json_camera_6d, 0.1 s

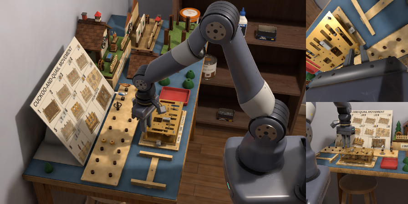R -26 89 1545, 1 75 66, -53 56 -64, 21. Camera 1160, 0 -76 -65
{"arm": {"position": [-0.026, 0.089, 1.545], "rotation": [0.849, 0.345, -0.401, -0.529, 0.561, -0.637], "gripper": 0.021}}

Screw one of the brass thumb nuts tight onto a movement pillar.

{"arm": {"position": [-0.025, 0.088, 1.545], "rotation": [0.714, 0.456, -0.531, -0.700, 0.472, -0.536], "gripper": 0.000}}
